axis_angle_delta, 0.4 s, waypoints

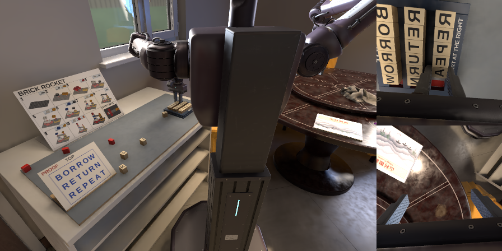R 399 -467 278, 0 0 -100, 0 100 0, 110. L 577 202 47, 0 1 -100, 58 82 0, 25. Base. Camera -552 161 582, 84 -2 -53, -3 -100 -1

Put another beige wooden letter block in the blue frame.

right position: 0.0 0.0 0.0
left position: -0.1 0.0 0.1; rotation: 0.05 0.99 -0.10 0.2; gripper: 4.0
base: 0.0 0.0 0.0
